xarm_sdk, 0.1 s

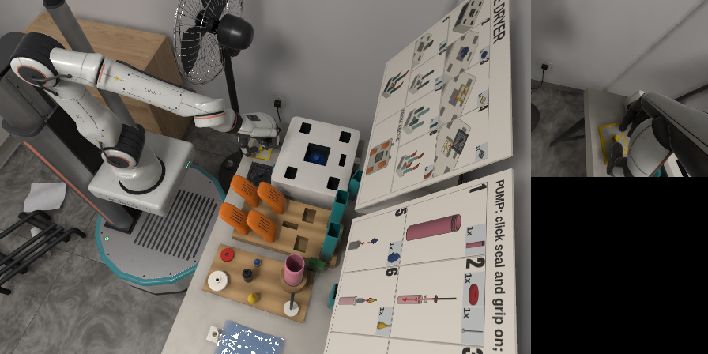R 475 160 -16, 14 -10 -98, 65 76 2, 13, tips 24 42 155, 25 91 156, 9 61 106, -14 57 94, -30 55 85. Base. Camera 731 -470 979, -19 46 -87, 95 30 -4
arm.set_servo_cartesian([474.6, 159.9, -15.5, 179.1, 10.2, 139.3])
arm.set_gripper_position(83)
arm.move_thumb(24.2, 41.6, 154.5)
arm.move_index(24.7, 91.2, 156.3)
arm.move_middle(9.0, 61.4, 105.7)
arm.move_ring(-13.7, 57.1, 94.1)
arm.move_little(-30.3, 55.5, 84.6)
base.move(0.0, 0.0, 0.0)

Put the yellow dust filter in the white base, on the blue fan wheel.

arm.set_servo_cartesian([474.6, 159.4, -21.0, 179.0, 10.2, 139.3])
arm.set_gripper_position(85)
arm.move_thumb(23.9, 42.1, 153.8)
arm.move_index(24.5, 91.6, 156.4)
arm.move_middle(8.9, 61.5, 106.1)
arm.move_little(-29.9, 55.5, 84.9)
base.move(0.2, 0.0, 0.0)
